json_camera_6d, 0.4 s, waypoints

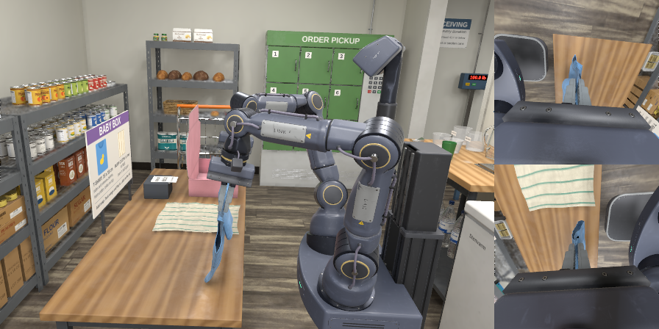R -58 18 1239, -21 93 30, 98 20 6, 5. L -61 107 952, -22 93 30, -98 -21 -6, 4. Base. Camera 666, 4 -95 -30
{"right": {"position": [-0.058, 0.018, 1.239], "rotation": [0.001, -0.302, 0.953, 0.977, 0.205, 0.064], "gripper": 0.005}, "left": {"position": [-0.061, 0.107, 0.952], "rotation": [-0.007, 0.303, -0.953, -0.976, -0.207, -0.059], "gripper": 0.004}, "base": [0.000, 0.000, 0.000]}

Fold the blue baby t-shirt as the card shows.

{"right": {"position": [-0.027, -0.012, 1.230], "rotation": [0.010, -0.304, 0.952, 0.970, 0.234, 0.064], "gripper": 0.006}, "left": {"position": [-0.029, 0.079, 0.941], "rotation": [-0.007, 0.310, -0.951, -0.971, -0.230, -0.068], "gripper": 0.006}, "base": [0.000, 0.001, 0.000]}
